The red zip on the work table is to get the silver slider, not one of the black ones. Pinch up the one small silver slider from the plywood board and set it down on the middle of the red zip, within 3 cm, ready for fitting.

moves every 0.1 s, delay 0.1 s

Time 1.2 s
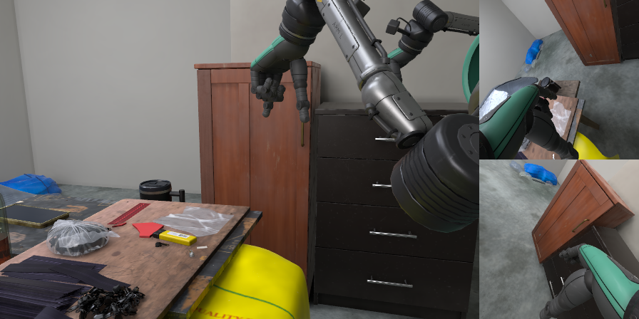C511 R594509510501600500452500588096t515488623i521606624m504606625r487607622l472604602e687469514 L518510423500600500549500413071t515512623i515396624m506457575r490460567l479461561e553519346

L485510488500485500500t500488501i500514496
L480514484500482500500t500489500i500512489
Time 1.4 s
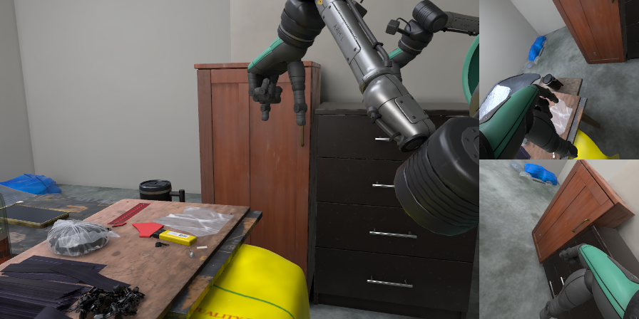C511 R594509510501600500452500588096t515488623i521606624m504606625r487607622l472604602e687469514 L516511421500600500556500417057t515505625i515408625m506456574r490460566l479461559e554519346

L476519480500480500500t500490494i501512484
L473521478500480500500t500489487i501511487
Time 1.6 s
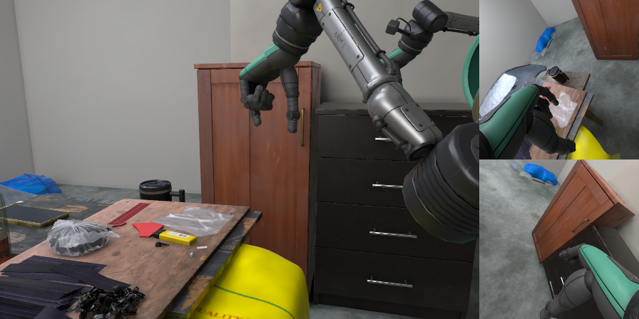C511 R594509510501600500452500588096t515488623i521606624m504606625r487607622l472604602e687469514 L511514418501600500566500425047t515498624i516416618m506456574r490460566l479461559e556521344

L472523477500480501500t501488483i501510493
L472524477500480501500t501490487i501509498
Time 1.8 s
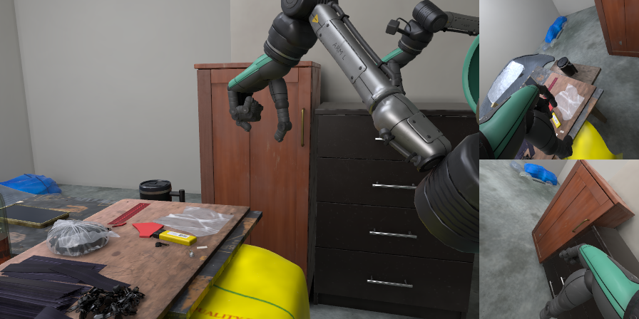C511 R594509510501600500452500588096t515488623i521606624m504606625r487607622l472604602e687469514 L505519414501600500576500435035t516490617i516424609m506456574r490460566l479461559e558523343

L473525478500479500500t501489493i501511500
L473526479500479500500t501490498i501505500e510502494
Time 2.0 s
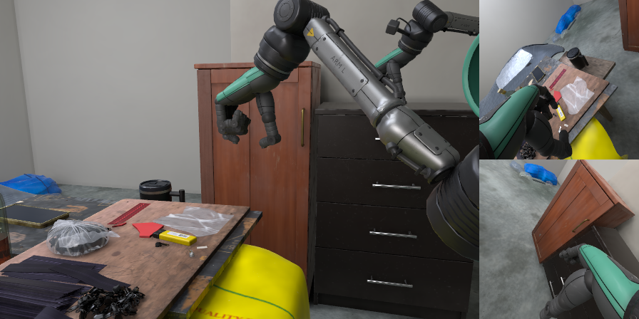C511 R594509510501600500452500588096t515488623i521606624m504606625r487607622l472604602e687469514 L501523410500600500582500443028t517485609i517428608m506456574r490460566l479461559e561525342

L474528480499480501500t501489499i501505500
L475529480499480501500t500496500i500501499
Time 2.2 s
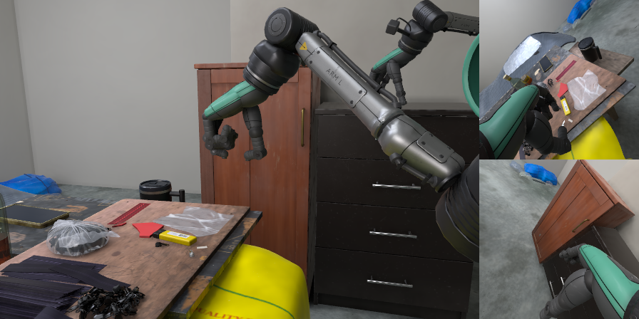C511 R594509510501600500452500588096t515488623i521606624m504606625r487607622l472604602e687469514 L496528406501600501590499456019t517479607i517434608m506457574r490460566l479461559e563526341

L477531481500480500500t500499498i501507497m500500499r500500498l500500499
L478532482500479500500t500503500i500501500m500500501r500499500l500501500
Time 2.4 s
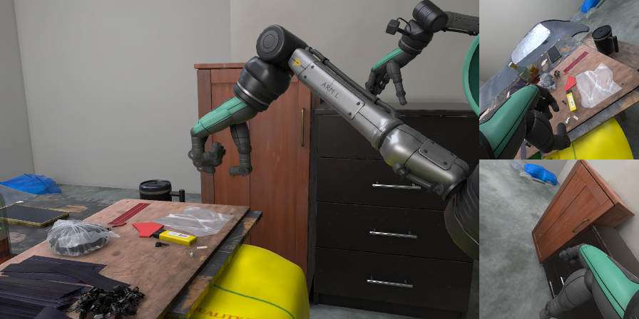C511 R594509510501600500452500588096t515488623i521606624m504606625r487607622l472604602e687469514 L489535401500600500596500472013t517473607i518435608m506457574r490460566l479461559e564526340

L480534484500480501500t500498500
L483536486500480501500m500500501r500500501l500500501
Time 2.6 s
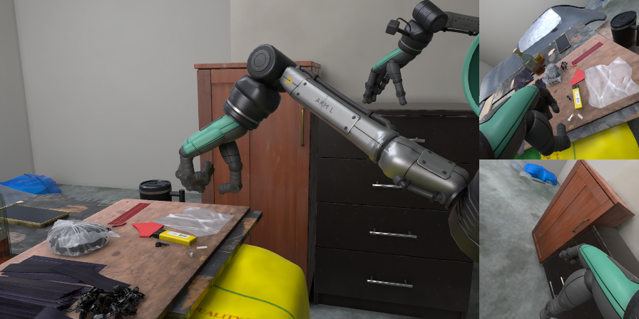C511 R594509510501600500452500588096t515488623i521606624m504606625r487607622l472604602e687469514 L485542397501600500599499486013t517475606i518437607m506457574r490460566l478461559e565527340

L487535490500480501500t500495500e500502501
L491532493500479500500t501494497i501507497m500500498r500500499l501499499
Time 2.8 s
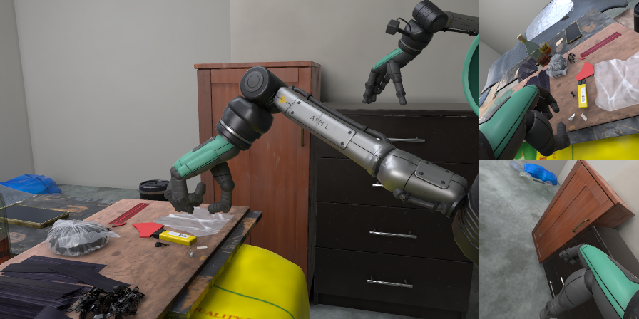C511 R594509510501600500452500588096t515488623i521606624m504606625r487607622l472604602e687469514 L482548395500600500600500496012t517473607i518436608m506457575r490459566l478461559e566528340

L495525496500482500500t500498500i499500500m500500499r500500499l501500500
L498518498500485500500i499499500r501500500
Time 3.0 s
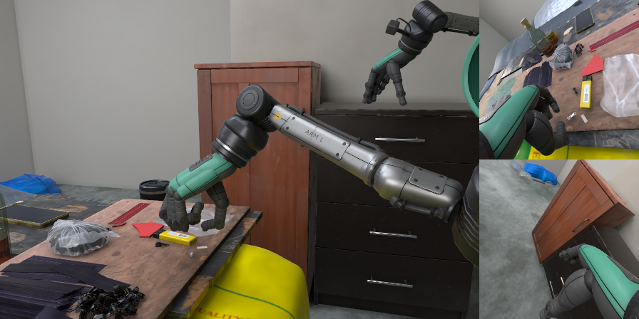C511 R594509510501600500452500588096t515488623i521606624m504606625r487607622l472604602e687469514 L480556394501600500599499515006t518469605i518439607m506457574r490460566l479461559e566528340

L499510499499490500500m500500501r500500501
L500504500
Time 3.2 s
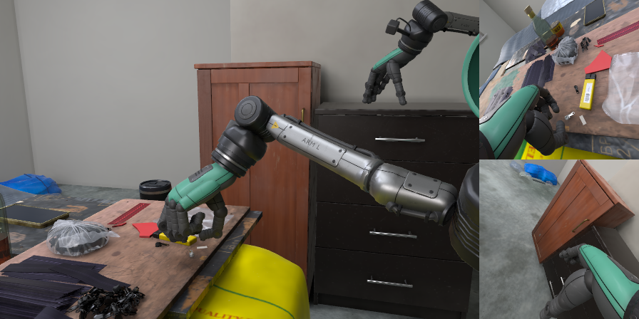C511 R594509510501600500452500588096t515488623i521606624m504606625r487607622l472604602e687469514 L479559393500600500597500524008t517469606i518437607m506457574r490460566l479461559e565529341

Lt500501500
hold
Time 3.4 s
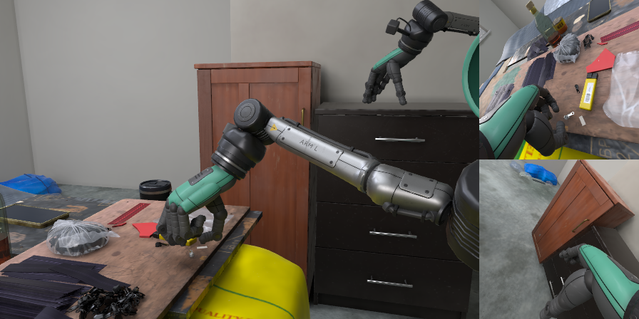C511 R594509510501600500452500588096t515488623i521606624m504606625r487607622l472604602e687469514 L479560393500600500597500526008t517470607i518436608m506457574r490460566l479461560e564529342

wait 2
L499501501
L498503502
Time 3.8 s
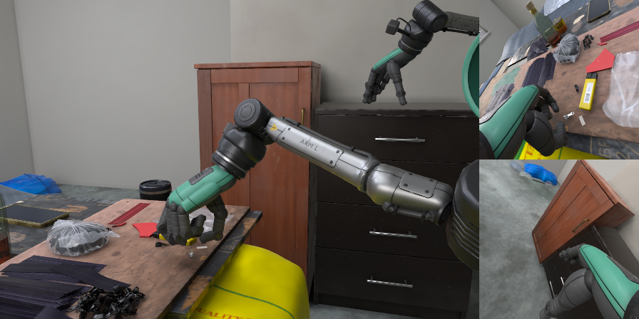C511 R594509510501600500452500588096t515488623i521606624m504606625r487607622l472604602e687469514 L479559393500600500597500526009t517470606i518436608m506457574r490460566l479461560e564529342

L498505502501500501500
L499505502
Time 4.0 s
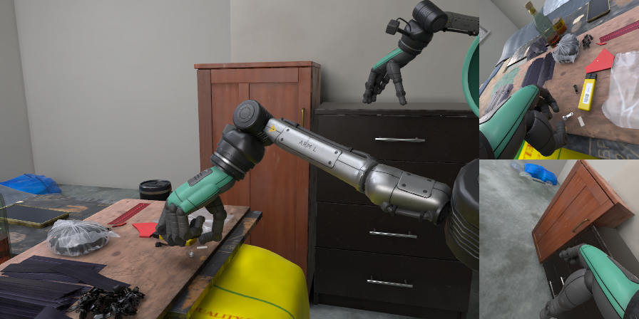C511 R594509510501600500452500588096t515488623i521606624m504606625r487607622l472604602e687469514 L479560394500600500597500526009t517470606i518436608m506457574r490460566l479461560e564529342

L500506501
R501499500 L499505501
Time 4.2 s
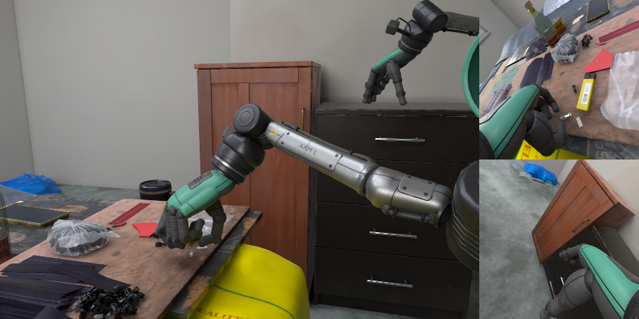C511 R594509510501600500452500588096t515488623i521606624m504606625r487607622l472604602e687469514 L479561394500600500597500526009t517470606i518436608m506457574r490460566l479461560e564529342

L499505500
L500505500
